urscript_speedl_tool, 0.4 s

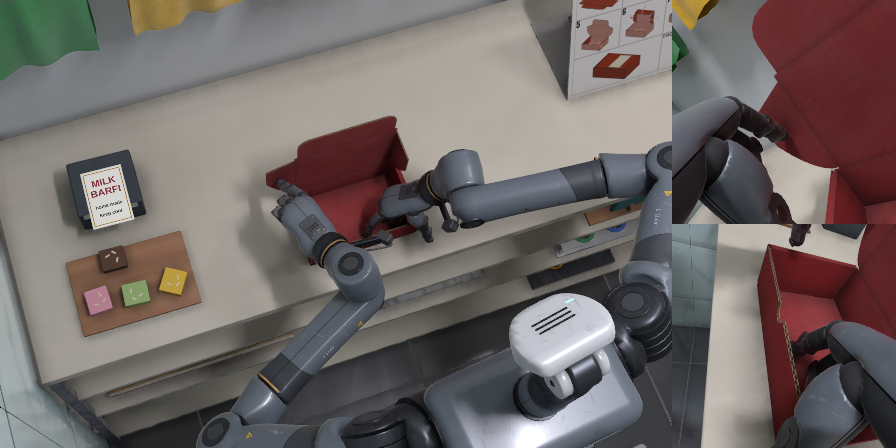R 233 1759 633, 9 97 -24, -97 14 19, 72, tips 17 -12 122, 29 107 123, 6 44 75, -13 40 66. L 30 1662 634, -28 88 39, 59 48 -65, 68, tips 16 12 122, 29 -101 125, 6 -43 75, -13 -40 66. Base. Camera 1779, 6 94 34, 100 -6 0

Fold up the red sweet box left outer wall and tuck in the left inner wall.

speedl(in_tool([0.000, 0.000, 0.000, 0.00, 0.00, 0.00]), a=5) # right
rq_move(104) # right
set_thumb([0.000, 0.000, 0.000]) # right
set_index([0.000, 0.000, 0.000]) # right
set_middle([0.000, 0.000, 0.000]) # right
set_ring([0.000, 0.000, 0.000]) # right
speedl(in_tool([-0.021, -0.028, -0.037, -0.11, 0.12, 0.00]), a=5) # left
rq_move(72) # left
set_thumb([0.000, 0.000, 0.000]) # left
set_index([0.000, 0.000, 0.000]) # left
set_middle([0.000, 0.000, 0.000]) # left
set_ring([0.000, 0.000, 0.000]) # left
set_base([0.000, 0.000, 0.000])
